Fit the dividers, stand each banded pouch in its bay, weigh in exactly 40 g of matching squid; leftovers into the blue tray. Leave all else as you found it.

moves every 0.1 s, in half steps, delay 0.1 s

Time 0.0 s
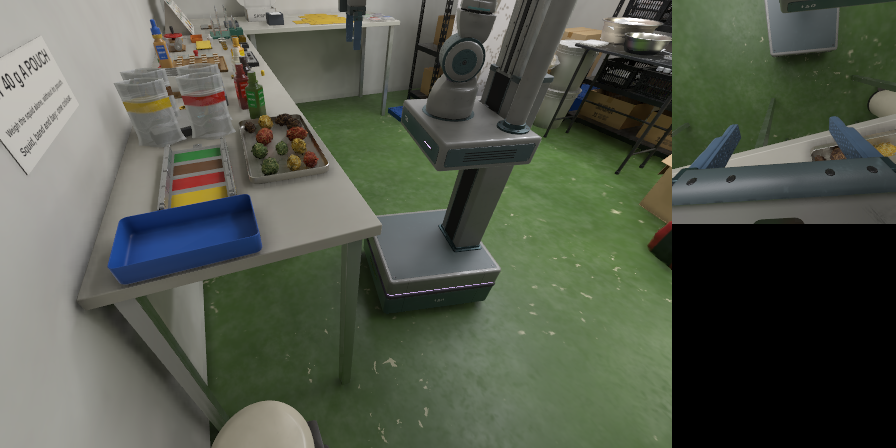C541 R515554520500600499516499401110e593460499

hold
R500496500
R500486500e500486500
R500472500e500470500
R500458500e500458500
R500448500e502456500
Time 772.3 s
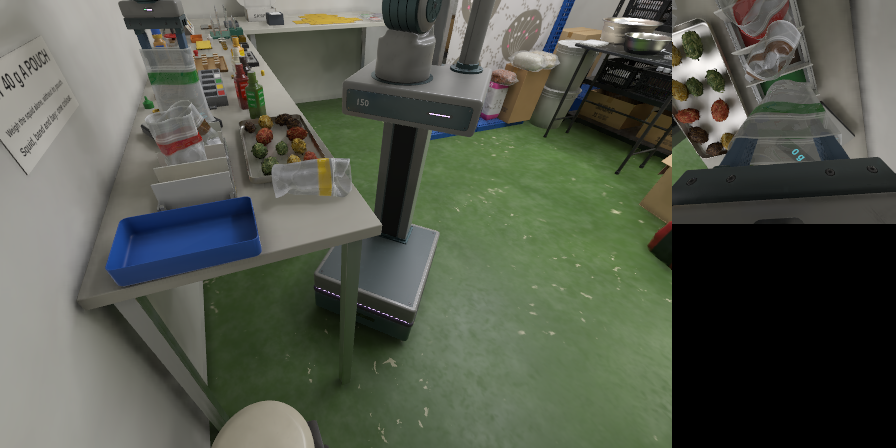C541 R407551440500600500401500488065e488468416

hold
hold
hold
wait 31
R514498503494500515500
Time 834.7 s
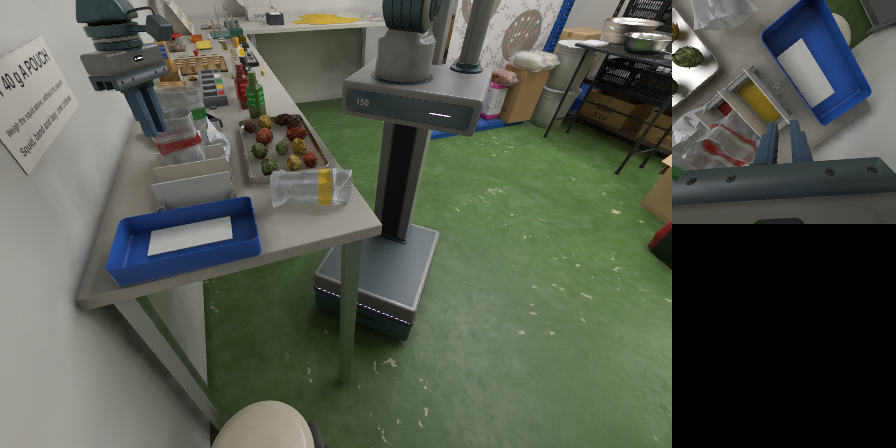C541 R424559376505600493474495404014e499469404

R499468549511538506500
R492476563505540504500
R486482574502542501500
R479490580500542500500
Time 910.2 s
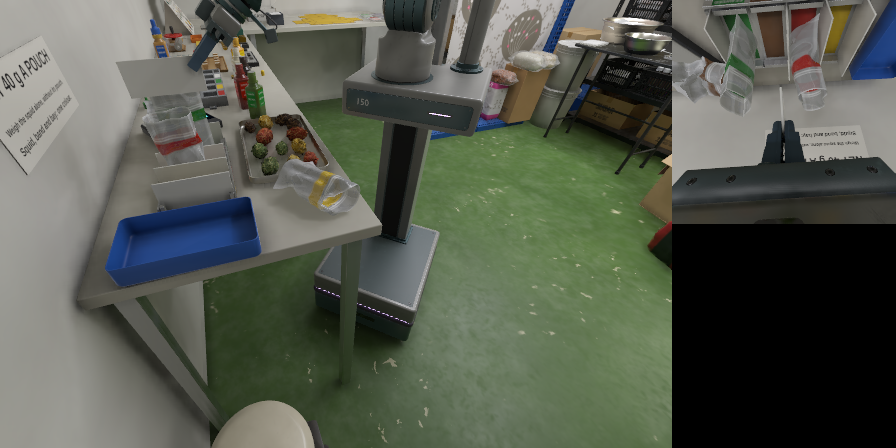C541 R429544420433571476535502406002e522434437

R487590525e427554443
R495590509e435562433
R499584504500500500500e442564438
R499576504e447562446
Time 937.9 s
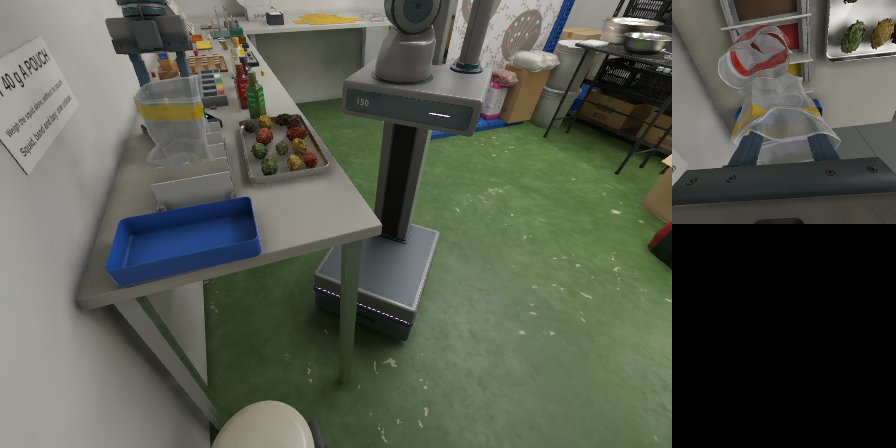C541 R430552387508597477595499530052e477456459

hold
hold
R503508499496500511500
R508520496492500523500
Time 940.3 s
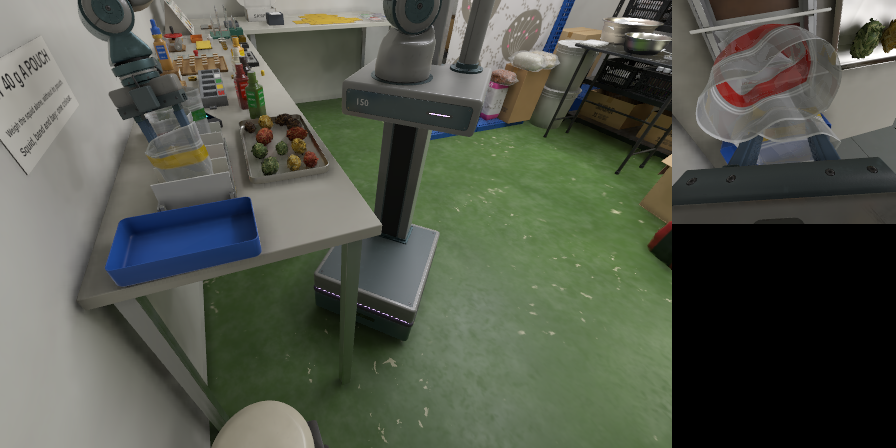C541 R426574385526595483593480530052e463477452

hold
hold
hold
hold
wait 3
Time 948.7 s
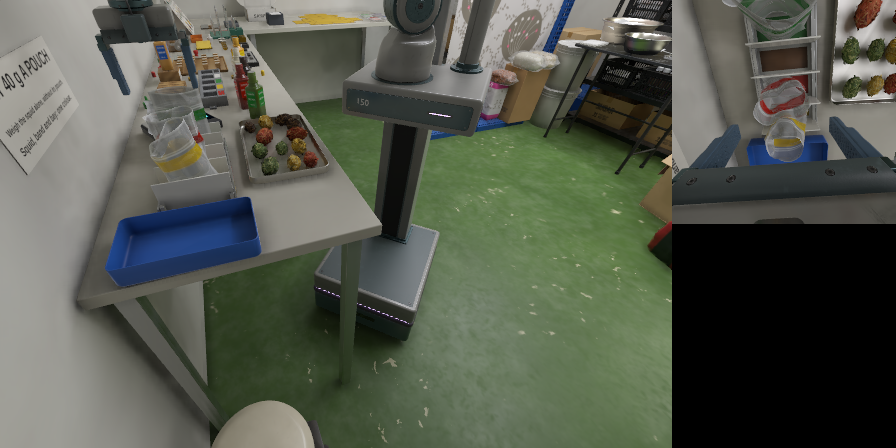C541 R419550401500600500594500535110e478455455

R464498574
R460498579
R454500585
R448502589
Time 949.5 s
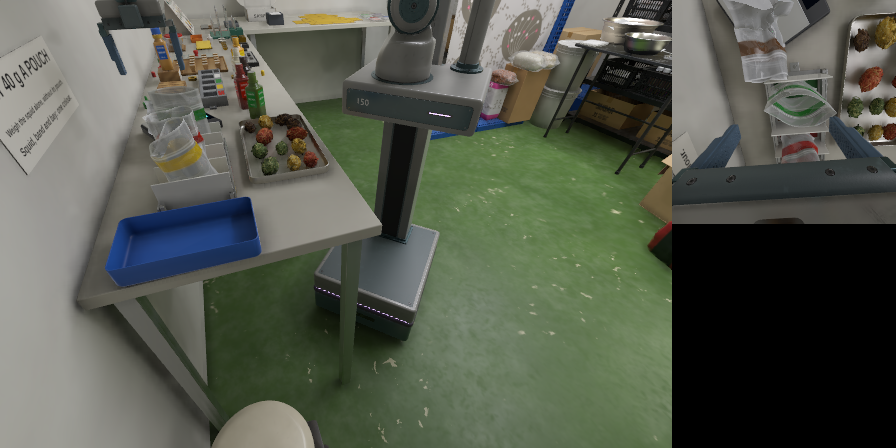C541 R399550434501600497594500535110e473460472

R437518566492500497500
R442518560492500497500
R450528550494500500500
R459538540496502500500
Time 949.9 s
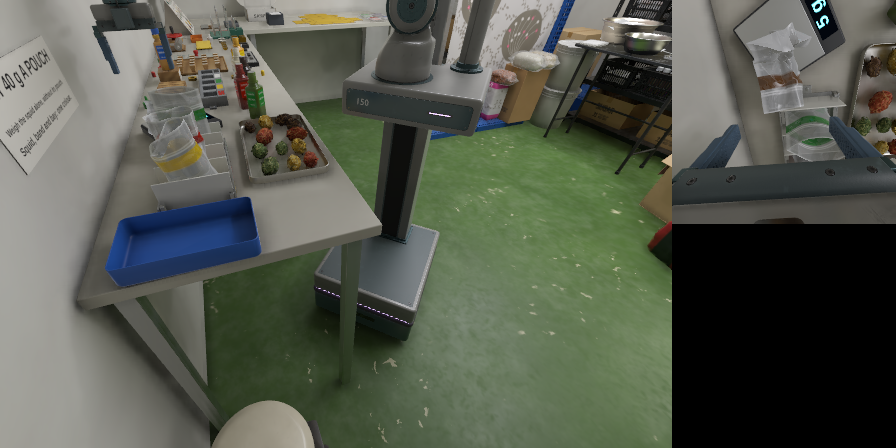C541 R386554448504600492594500535110e465471478

R475546523
R486550510500500500500
R493546502
R496540499e489526507
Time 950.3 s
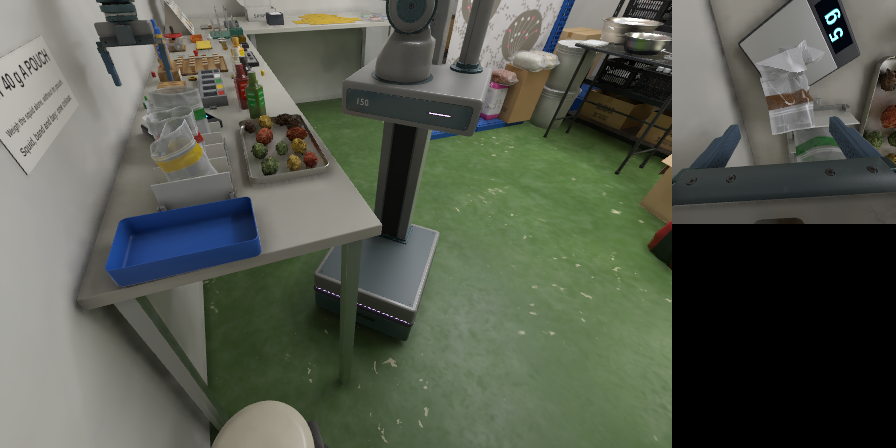C541 R381564452504599490594500535110e461480480

R498532499e492520505
R498524499
R501514498
R501504498
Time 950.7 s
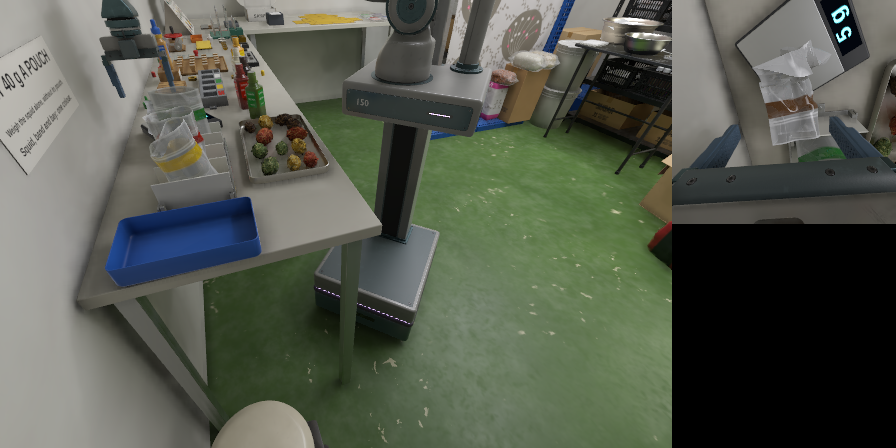C541 R381570452504599490594500535110e459484480

hold
hold
R500500500
hold
R508510501500504500500
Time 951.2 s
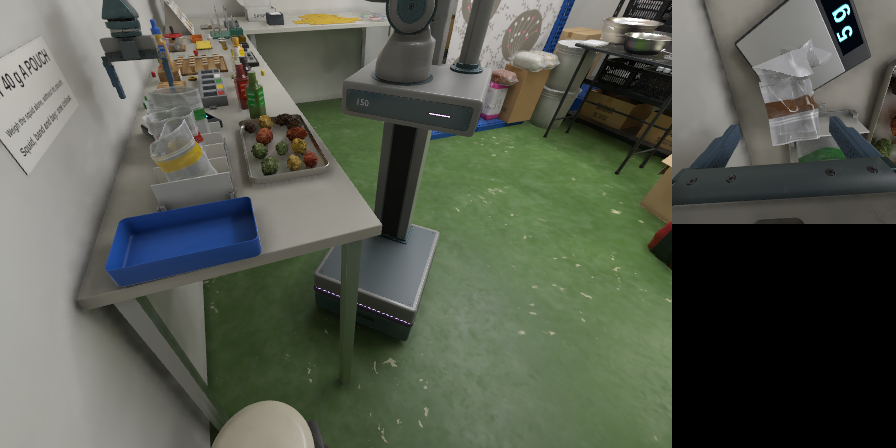C541 R381570452504599490594500535110e459484480

R521530501501512498500
R525554501501512498500
R520576499500508500500
R510580495
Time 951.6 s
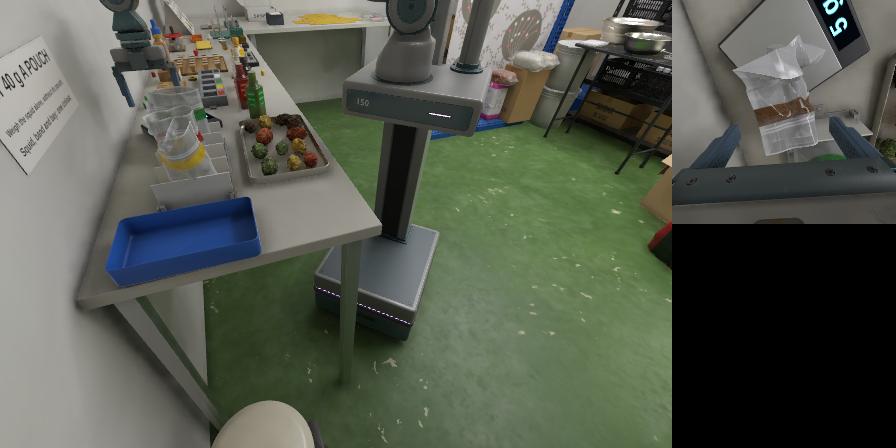C541 R384575452504599490596499529110e459484481

R505570493
R502546494
hold
hold
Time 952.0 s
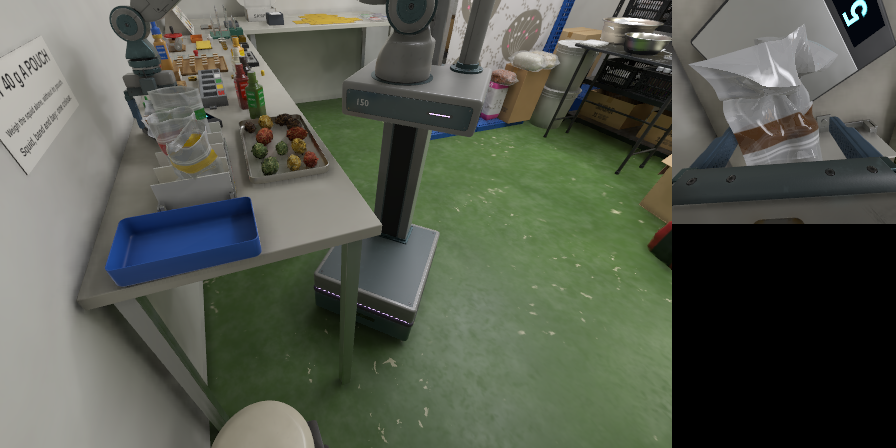C541 R385590451503599490596499528110e457490481

R500498500
hold
hold
hold
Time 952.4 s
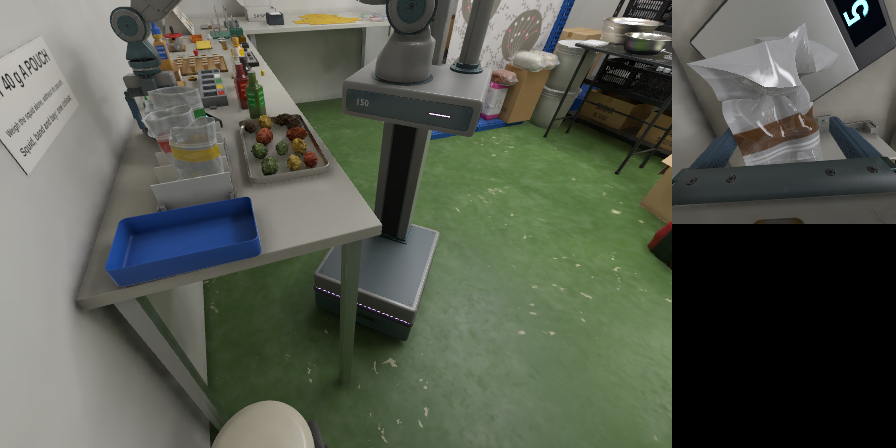C541 R385590451503599490596500528110e457490481

hold
hold
hold
hold
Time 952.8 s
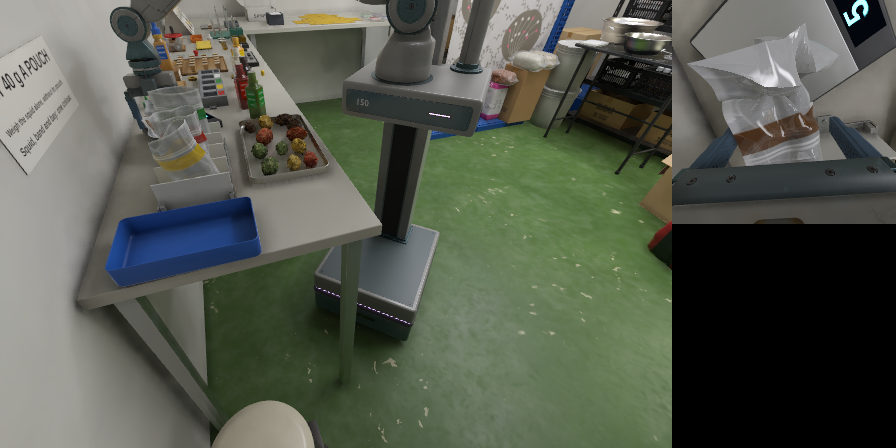C541 R385590451503599490596500528110e457490481

hold
hold
hold
hold
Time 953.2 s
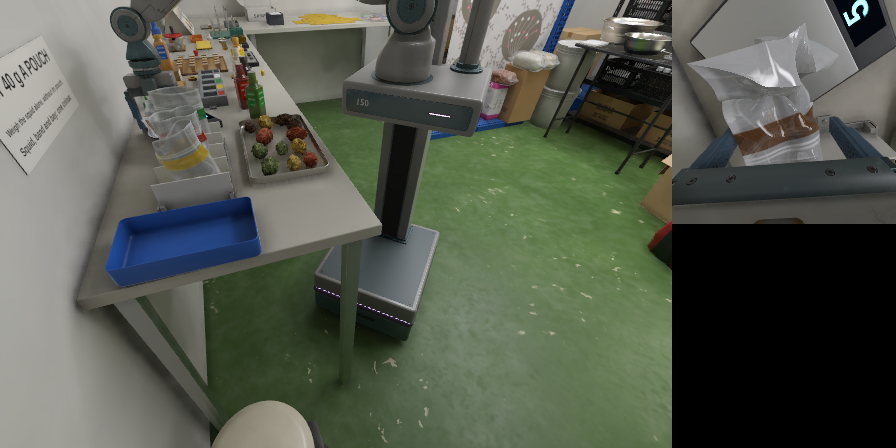C541 R385590451503599490596500528110e457490481

R500498500500500500497
hold
R500500500500500500497
hold
R500500500500500500497
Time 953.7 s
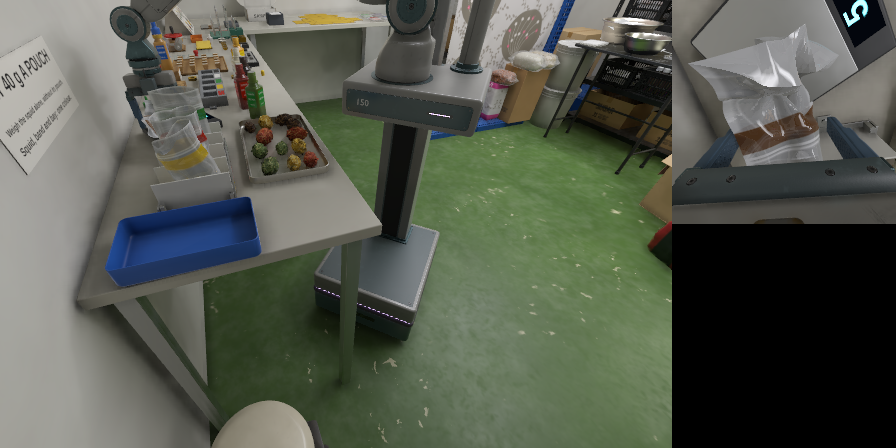C541 R385590451503599490596500528104e457490481

hold
R500498500500500500497
hold
R500500500500500500497
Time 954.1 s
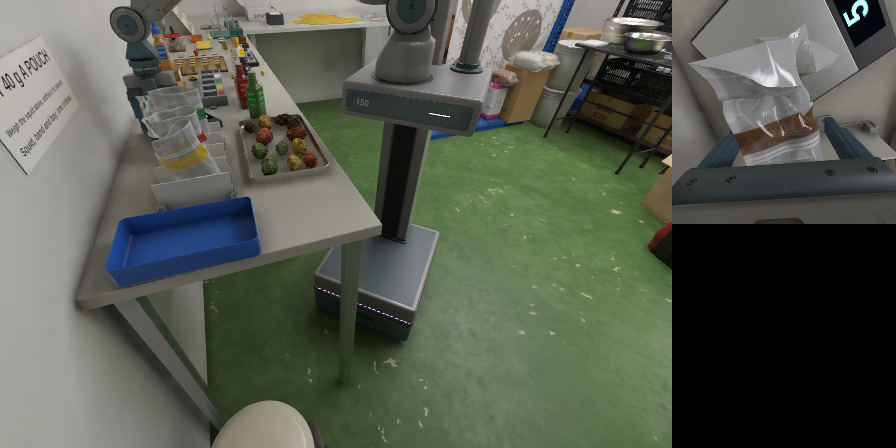C541 R385590451503599490596500528098e457490481

hold
R500500500500500500497
hold
R501500498500500500497
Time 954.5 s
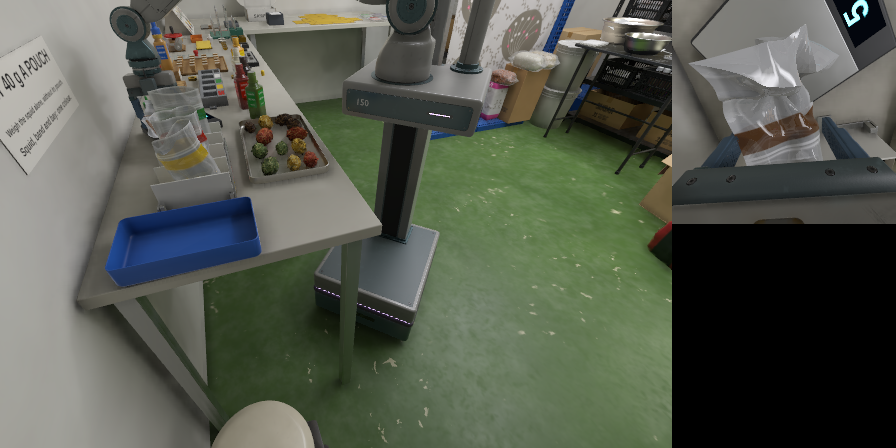C541 R385590451503599490596500528092e457490481

hold
R500500500500500500497
hold
R500500500500500500497
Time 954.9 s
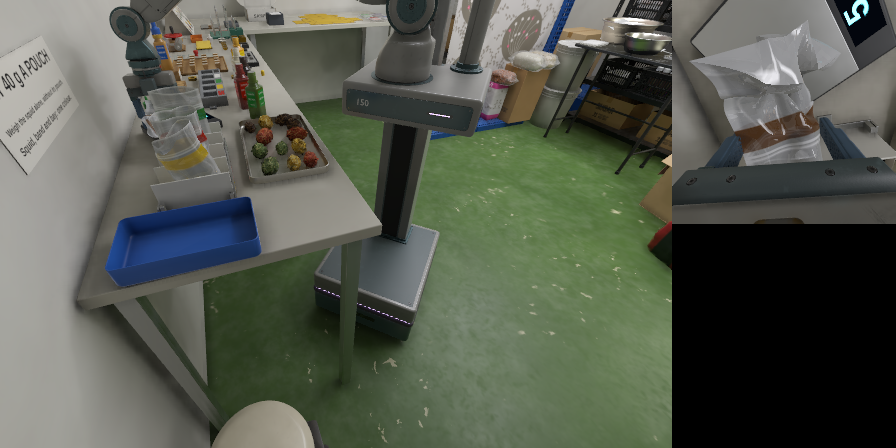C541 R385590451503599490596500528086e457490481

hold
R500500500500500500497
hold
R502500501500500500497
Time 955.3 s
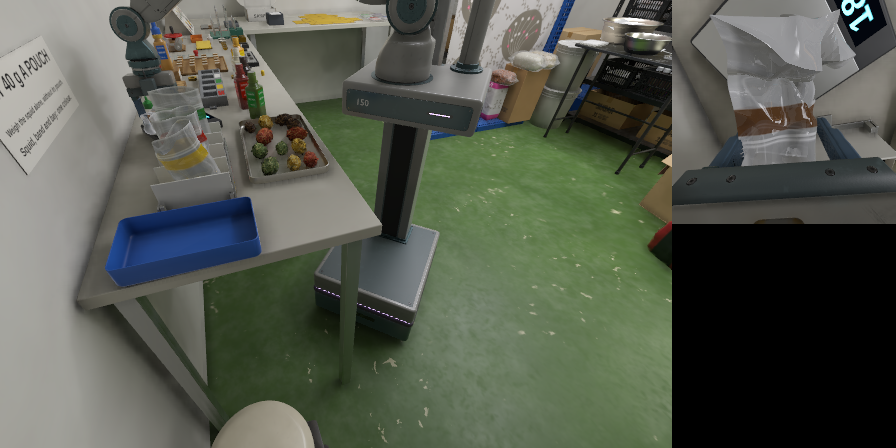C541 R385590451503599490596499528080e457490481

hold
R500500500500500500497
hold
R500500500500500500497
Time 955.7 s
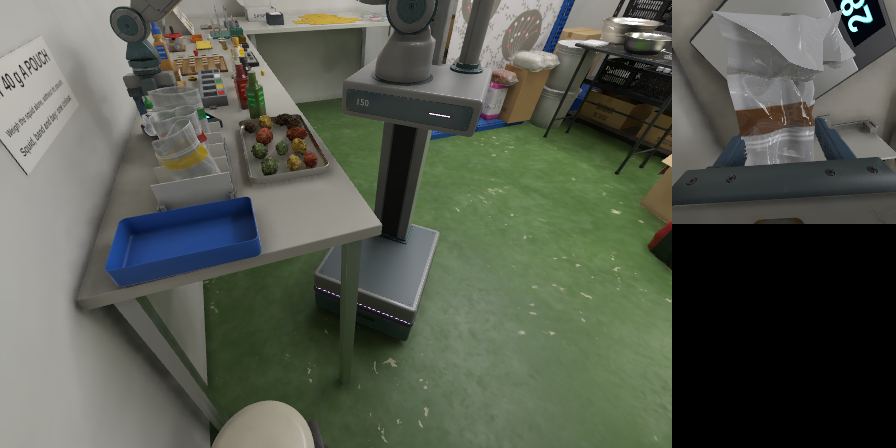C541 R385590451503599490596499528074e457490481

hold
R500498500500500500497
hold
hold
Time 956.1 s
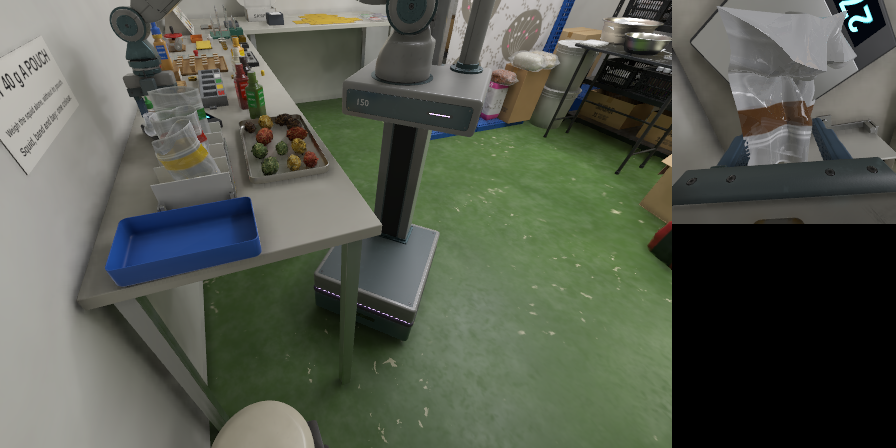C541 R385590451503599490596499528068e457490481

hold
hold
hold
hold
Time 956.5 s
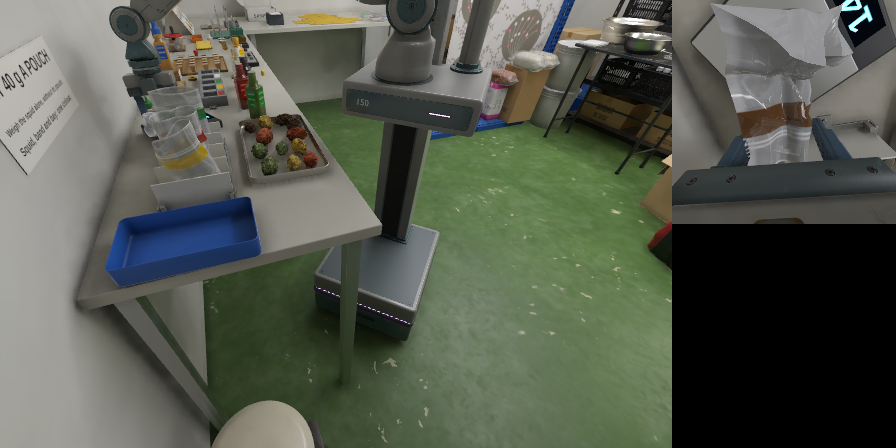C541 R385590451504599490596499528068e457490481

R497484514
R496464528
R501440532
R510428525
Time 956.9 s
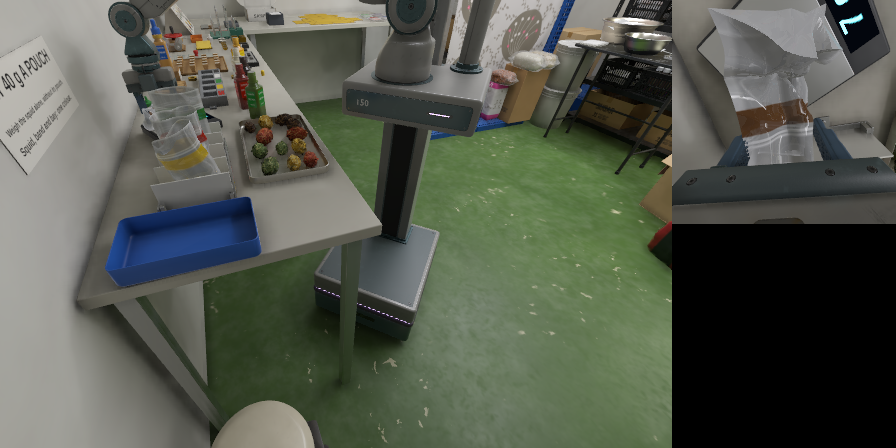C541 R385586453504599490596499528068e458488482

R511430517
R510448514
R505472508
hold
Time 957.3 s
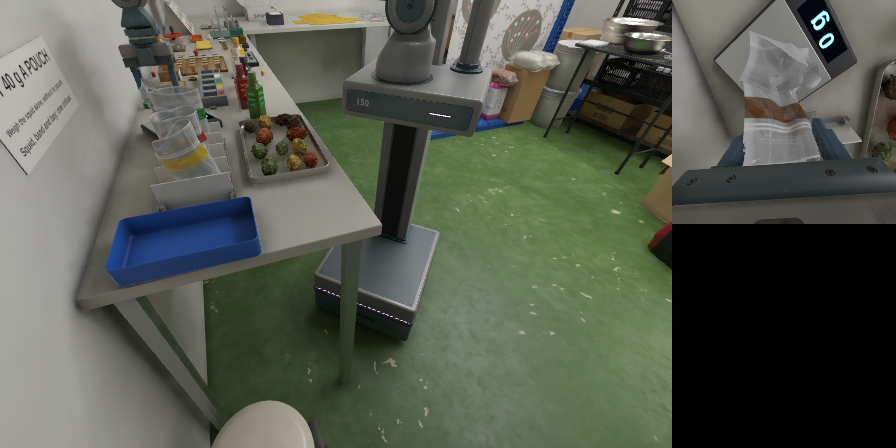C541 R386573458503599490596500528068e462480485

hold
hold
R500500500
hold
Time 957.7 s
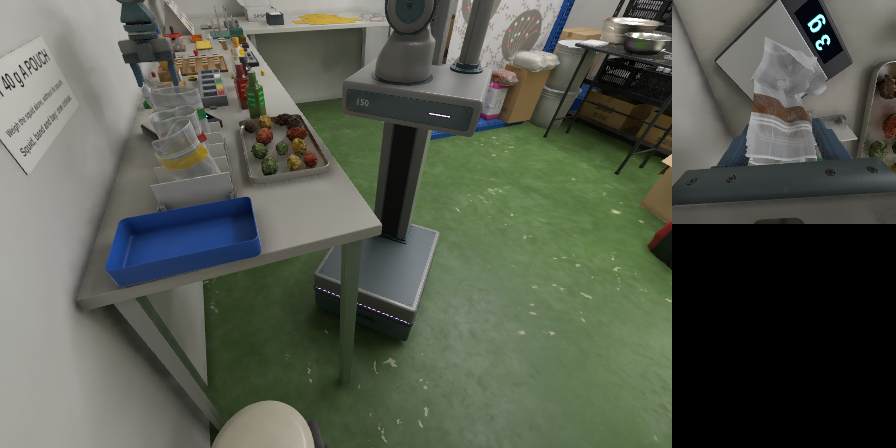C541 R387572458504599490596499528068e462479485

hold
hold
hold
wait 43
R500500500500500500497
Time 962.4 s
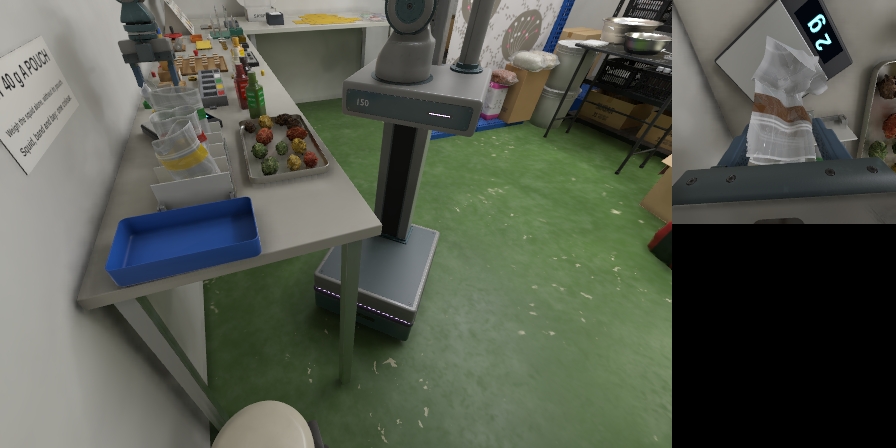C541 R387572458504599490596499528068e462479485

R500500500500500500509
R500500500500500500497
hold
hold
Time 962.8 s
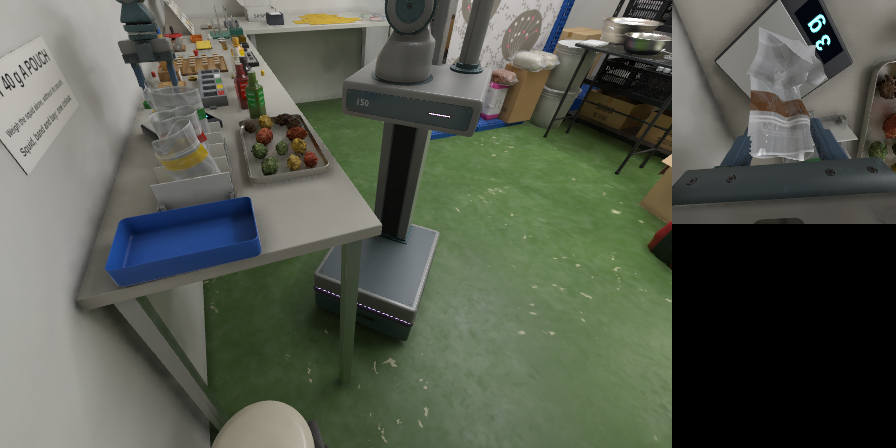C541 R386572458504599490596499528063e462479485

R500500500500500500497
hold
R500498500500500500497
hold
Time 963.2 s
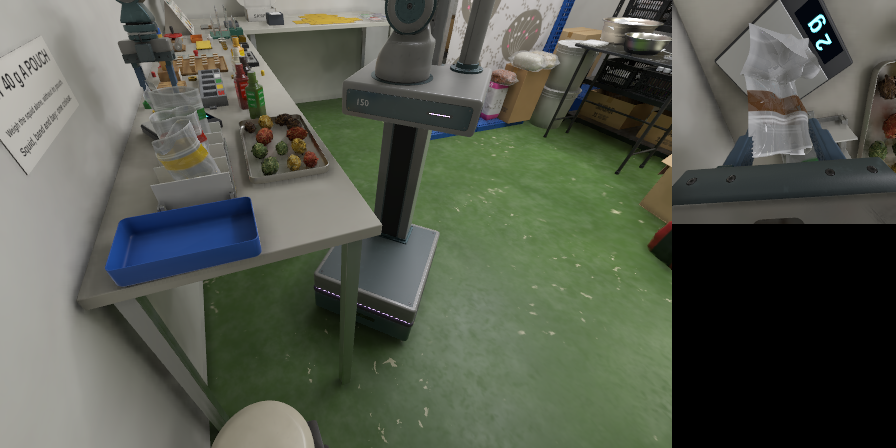C541 R386572458504599490596499528060e462479485

hold
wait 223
R508482501
R515466501
R518454502
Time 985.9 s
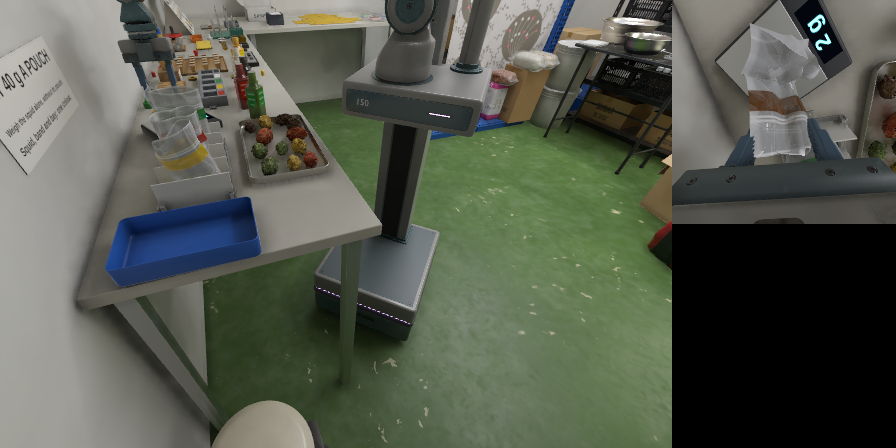C541 R387571458504599490596499528057e463478485

R520454503
R523456502e523466513
R527460502
R538466501
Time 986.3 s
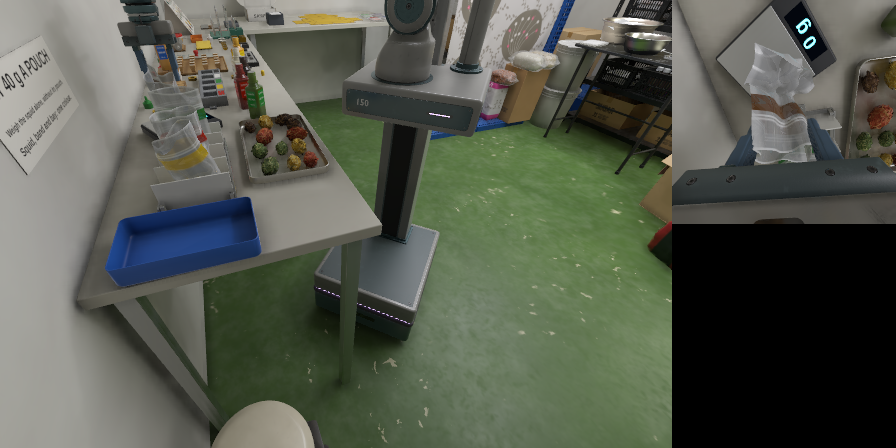C541 R391562458503599490596499528057e467471487

R549472499
R559480496
R563488496
R566494495
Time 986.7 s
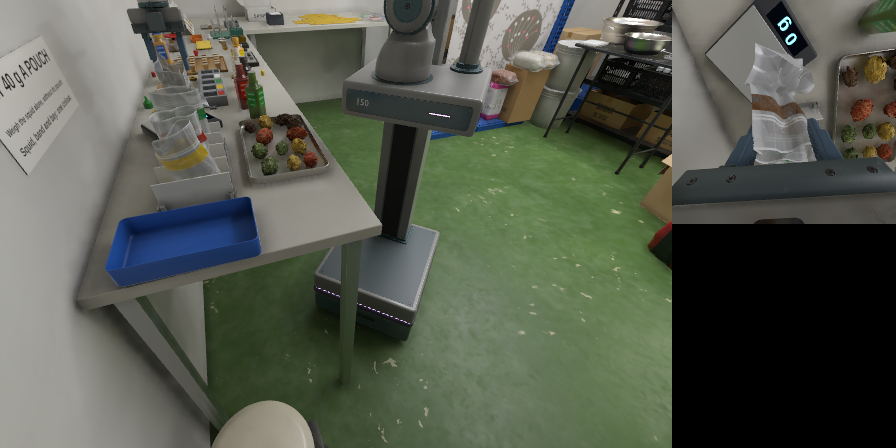C541 R400556458503599490596500528057e474461489

R569494493
R568494495
R566494495
R566494495
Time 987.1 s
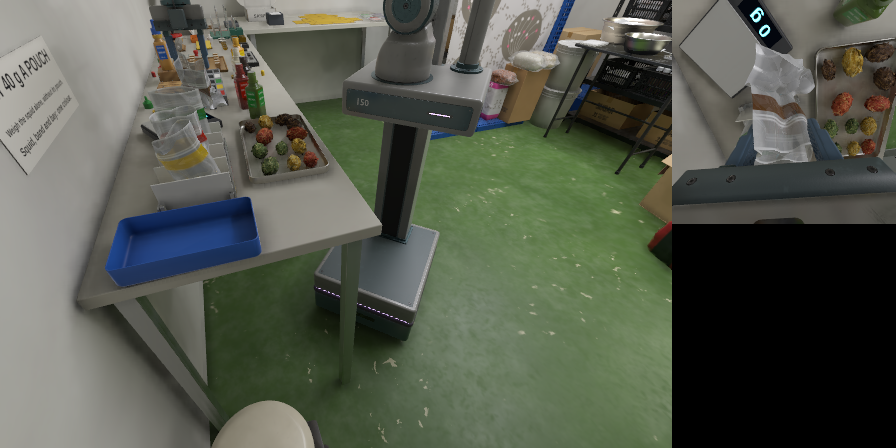C541 R414555457503599490596500528057e483452489

R567494491
R567496486
R566498482
R564502477
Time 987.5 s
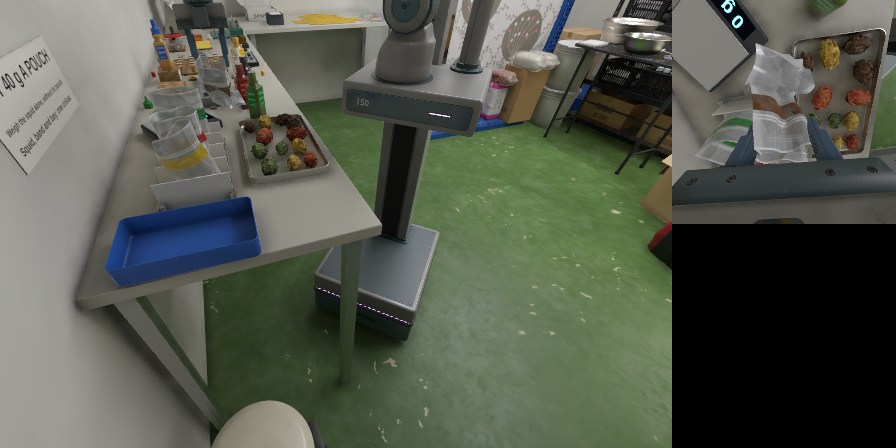C541 R428554456503599490596499528057e492445488

R564504472
R564504466
R561506461e526482486
R560506458500498500500
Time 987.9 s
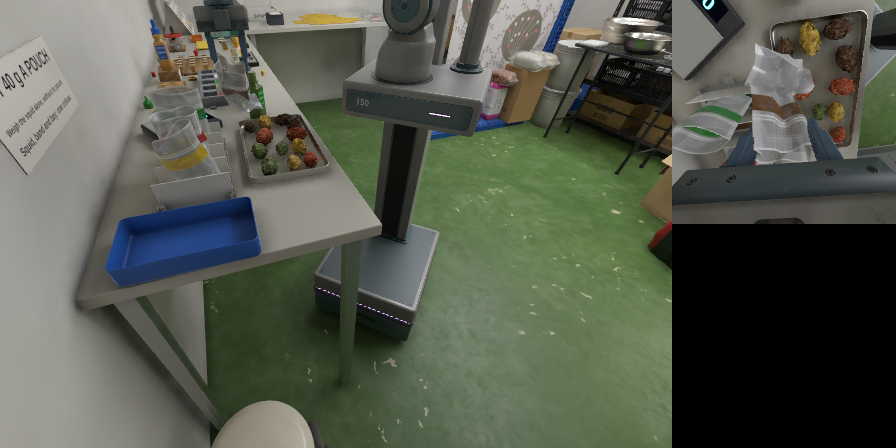C541 R439555451503599490596499527057e499439485

R558508459
R555508454
R553508449
R548506445
